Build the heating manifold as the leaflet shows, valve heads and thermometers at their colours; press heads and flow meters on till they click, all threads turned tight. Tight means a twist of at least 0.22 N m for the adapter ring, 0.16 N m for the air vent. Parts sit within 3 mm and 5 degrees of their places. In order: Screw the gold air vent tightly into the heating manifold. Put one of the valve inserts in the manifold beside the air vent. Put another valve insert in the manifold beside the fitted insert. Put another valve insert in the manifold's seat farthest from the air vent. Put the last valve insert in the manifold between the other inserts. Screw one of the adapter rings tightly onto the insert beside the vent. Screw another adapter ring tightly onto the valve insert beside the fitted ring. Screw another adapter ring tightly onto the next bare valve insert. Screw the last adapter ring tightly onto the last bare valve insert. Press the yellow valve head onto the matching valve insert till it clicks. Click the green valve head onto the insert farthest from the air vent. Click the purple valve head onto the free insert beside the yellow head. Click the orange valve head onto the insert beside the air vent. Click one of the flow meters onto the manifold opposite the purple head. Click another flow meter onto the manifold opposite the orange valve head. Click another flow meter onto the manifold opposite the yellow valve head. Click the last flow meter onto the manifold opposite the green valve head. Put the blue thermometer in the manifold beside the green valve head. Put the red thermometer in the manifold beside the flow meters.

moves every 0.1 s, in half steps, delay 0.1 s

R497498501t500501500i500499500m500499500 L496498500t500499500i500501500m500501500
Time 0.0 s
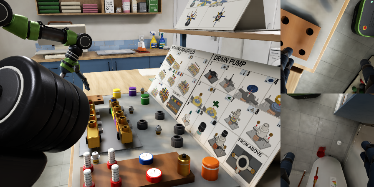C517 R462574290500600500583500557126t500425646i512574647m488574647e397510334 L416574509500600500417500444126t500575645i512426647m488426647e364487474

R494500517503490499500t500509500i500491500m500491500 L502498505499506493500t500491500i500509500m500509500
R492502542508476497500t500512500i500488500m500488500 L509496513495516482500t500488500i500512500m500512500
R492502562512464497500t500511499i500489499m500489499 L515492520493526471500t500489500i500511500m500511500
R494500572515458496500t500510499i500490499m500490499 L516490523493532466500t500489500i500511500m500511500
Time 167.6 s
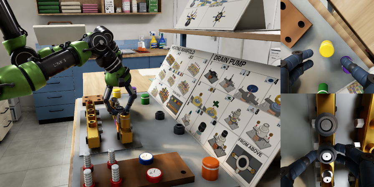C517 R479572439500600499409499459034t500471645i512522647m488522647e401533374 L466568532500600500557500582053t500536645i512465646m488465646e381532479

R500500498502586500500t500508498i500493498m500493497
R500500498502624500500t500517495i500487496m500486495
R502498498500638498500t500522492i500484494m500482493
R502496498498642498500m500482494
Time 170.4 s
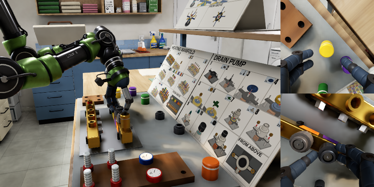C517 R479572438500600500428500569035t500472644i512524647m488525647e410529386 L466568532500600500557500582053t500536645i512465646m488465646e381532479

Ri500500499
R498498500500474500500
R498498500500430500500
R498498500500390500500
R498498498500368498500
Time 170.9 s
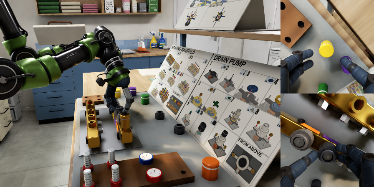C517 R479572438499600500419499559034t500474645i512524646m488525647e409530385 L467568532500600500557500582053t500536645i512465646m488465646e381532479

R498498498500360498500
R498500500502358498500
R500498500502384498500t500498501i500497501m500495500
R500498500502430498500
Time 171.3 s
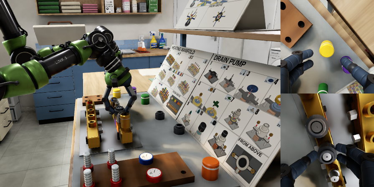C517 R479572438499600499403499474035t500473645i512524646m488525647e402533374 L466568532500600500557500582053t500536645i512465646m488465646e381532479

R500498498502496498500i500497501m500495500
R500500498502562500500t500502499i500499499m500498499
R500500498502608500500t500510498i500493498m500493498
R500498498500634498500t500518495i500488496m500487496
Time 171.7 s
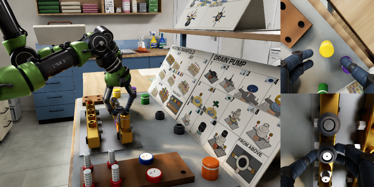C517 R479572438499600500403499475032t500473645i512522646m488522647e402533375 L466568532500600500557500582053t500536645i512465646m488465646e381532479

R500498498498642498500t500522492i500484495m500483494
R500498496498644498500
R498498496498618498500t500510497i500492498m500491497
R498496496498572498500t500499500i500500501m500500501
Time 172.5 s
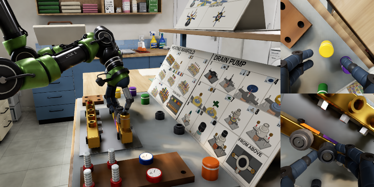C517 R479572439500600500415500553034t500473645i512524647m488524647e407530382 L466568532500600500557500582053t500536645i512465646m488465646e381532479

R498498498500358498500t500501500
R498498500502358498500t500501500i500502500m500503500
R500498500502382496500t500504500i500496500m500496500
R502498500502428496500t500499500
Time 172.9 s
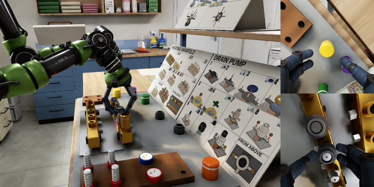C517 R479572438499600499401498485036t500472645i512525646m488525646e403532376 L466568532500600500557500582053t500536645i512465646m488465646e381532479

R500498500502494498500t500499500
R498498498502560500500t500500501i500501500m500499500
R500498498502608500500t500509498i500495499m500494498
R500498498500634498500t500518494i500489496m500488496
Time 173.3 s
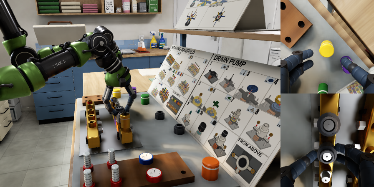C517 R479572438499600500406499467034t500472645i512522646m488523647e402533374 L466568532500600500557500582053t500536645i512465646m488465646e381532479

R500498498500642498500t500523491i500484494m500483494
R500498498498644498500t500521492
R500496498498618498500t500510497i500492498m500491498
R500496498498572498500t500499500i500500501m500500501
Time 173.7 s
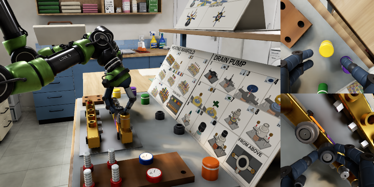C517 R479572438499600501410499544029t500476644i512521646m488522646e407531382 L467568532500600500557500582053t500536645i512465646m488465646e381532479

R500498498498506500500t500497501i500502500m500501500
R500498498500438502500t500496501i500502500m500502500
R498500498500390502500m500501499
R498500498500366500500t500499500
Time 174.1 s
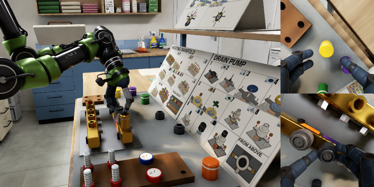C517 R479572439500600500420500560034t500473645i512524646m488524647e409529385 L466568532500600500557500582053t500536645i512465646m488465646e381532479

R498498498500358498500t500501500i500502500m500502500
R498498500502356498500t500501500
R500498500502382498500t500504500i500496500m500496500
R502498500502428496500t500499500
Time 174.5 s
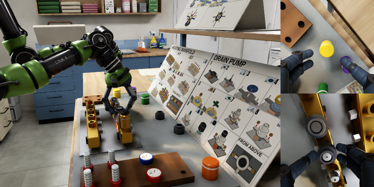C517 R479572439499600499401499485036t500472645i512526646m488526646e403532376 L466568532500600500557500582053t500536645i512465646m488465646e381532479

R500498500502494498500m500495500
R498498498502560500500t500501500i500499500m500500501
R498498498502608500500t500510498i500494498m500494498
R500500498500634498500t500518495i500488496m500488496
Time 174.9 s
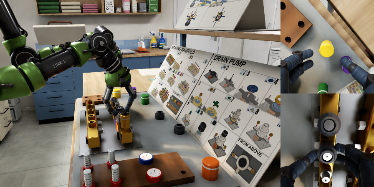C517 R479572438499600499406499467033t500472645i512523647m488523647e402533374 L466568532500600500557500582053t500536645i512465646m488465646e381532479

R500498498500642498500t500523491i500484494m500482493
R500498498498644498500t500521492
R498498496498618498500t500510497i500492498m500491498
R498498498498574498500t500499501i500500501m500500501
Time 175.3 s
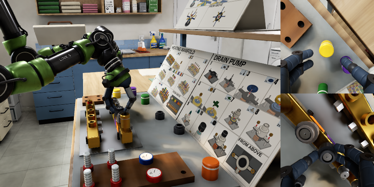C517 R479572438499600501410499543028t500477644i512521646m488522646e407531382 L467568532500600500557500582053t500536645i512465646m488465646e381532479

R500498498498506500500t500497501i500501500m500502500
R500498498500440502500t500496501i500503500m500503500
R500500498500390502500t500497500
R500500498500366500500
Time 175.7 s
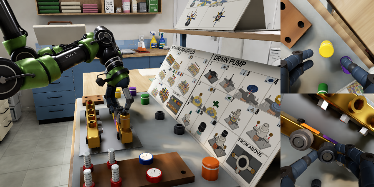C517 R479572439499600500415499553035t500473645i512524646m488525647e407530383 L466568532500600500557500582053t500536645i512465646m488465646e381532479

R498498498500360498500t500500499i500501500m500501500
R498498500502358498500t500501500i500502500m500502500
R500496500502384496500t500504500i500496500m500494499
R502498500504428496500m500494500
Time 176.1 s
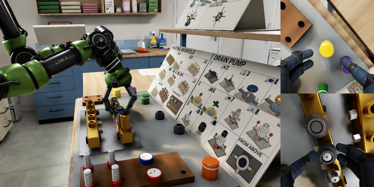C517 R479573439499600499403498475036t500472645i512525646m488526647e402533375 L466568532500600500557500582053t500536645i512465646m488465646e381532479

R500498498502494498500t500499500
R498500498502560500500t500503499m500497499
R498500498500608500500t500512497i500491498m500491497
R500500498500634500500t500521493i500486495m500485495
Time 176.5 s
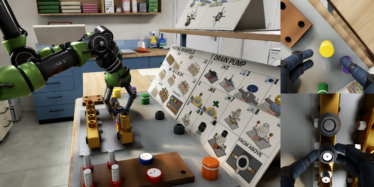C517 R479572438499600500403499474031t500474645i512522647m488522647e402533375 L466568532500600500557500582053t500536645i512465646m488465646e381532479

R500498498500642498500t500522492i500485494m500484494
R498498496500644498500t500522492i500484494m500482494
R498498496498618498500t500511497i500492498m500491498
R498498498498572500500t500499500i500500501m500499500
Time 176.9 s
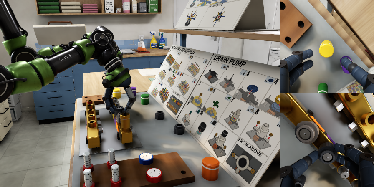C517 R479573438500600501410499544028t500477644i512521646m488522646e407531382 L467568532500600500557500582053t500536645i512465646m488465646e381532479

R500498498498506500500t500498500i500501500m500501500
R500498498500438500500t500497500i500502500m500502500
R500498498500392500500t500497500i500502499m500502499
R498498498500366500500t500498500
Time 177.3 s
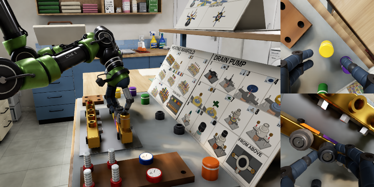C517 R479572439500600500419500559033t500474645i512523647m488524647e409530384 L466568532500600500557500582053t500536645i512465646m488465646e381532479

R498498500500360498500m500501500
R498498500500358498500t500501500i500503500m500502500
R500498500502382498500t500503501i500496501m500496501
R502498498502428498500t500500501i500496501
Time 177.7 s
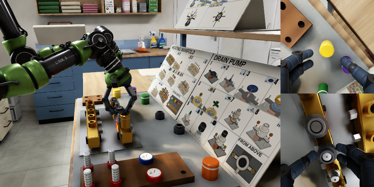C517 R479572439499600499401499485036t500472645i512525646m488525646e403532376 L466568532500600500557500582053t500536645i512465646m488465646e381532479

R500498498502494498500t500498500m500495500
R498500498502562498500t500501500i500499500m500499500
R498500498502608500500t500510497i500493497m500493497
R500500498500634498500t500519494i500487495m500487495
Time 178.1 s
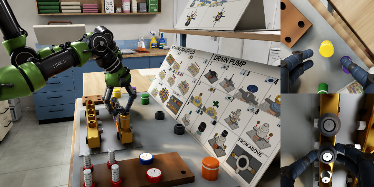C517 R479572438499600499406499467034t500472645i512522647m488523647e402533374 L466568532500600500557500582053t500536645i512465646m488465646e381532479

R500498498500640498500t500523492i500483494m500483494
R500496498498644498500t500521492
R500496498498620498500m500483494
R500496498498576498500
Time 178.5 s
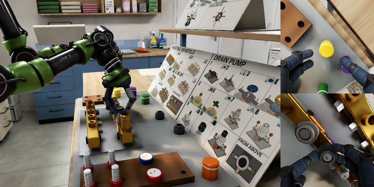C517 R479573438500600501414499552028t500476644i512521646m488522646e408530384 L467568532500600500557500582053t500536645i512465646m488465646e381532479

Rm500482494
hold
hold
Rt500518494m500480493
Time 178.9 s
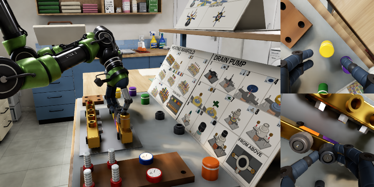C517 R479572438501600500428501570027t500477643i512520646m488523647e410529386 L466568532500600500557500582053t500536645i512465646m488465646e381532479

Rt500514496i500488496m500485495
Rt500505499i500496499m500495499
R502498500502500500500t500499500i500501500m500501500
R502498500502498500500t500498500i500502500m500502500
R502498500502490500500t500498500i500502500m500502500
R500498500500452502500
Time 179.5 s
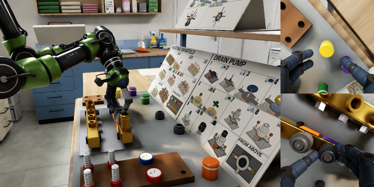C517 R479572438500600500428500569031t500476644i512522647m488525647e410529386 L466568532500600500557500582053t500536645i512465646m488465646e381532479

R500500500500410502500t500499500
R498500500500376500500i500499499
R498498500502362498500
R498498498502360498500i500499499
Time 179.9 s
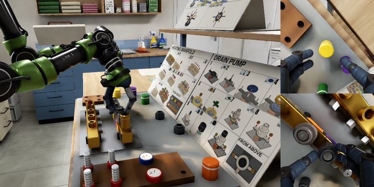C517 R479573439499600500406499535034t500474644i512524646m488526647e406531381 L467568532500600500557500582053t500536645i512465646m488465646e381532479

R498498498502366498500t500497501i500501500m500495499
R500498500502406498500m500494500
Rt500498501
R500498500502486498500t500499501i500501501m500499500
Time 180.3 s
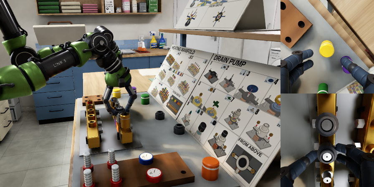C517 R479572439499600499408499461035t500471645i512524646m488523647e402533374 L466568532500600500557500582053t500536645i512465646m488465646e381532479

R498498498502508498500t500507499i500495499m500494498
R498500496500548500500t500516496i500488497m500488496
R498500496500592500500t500522492i500483495m500483494
R500498498500624500500t500516494i500488496m500485495
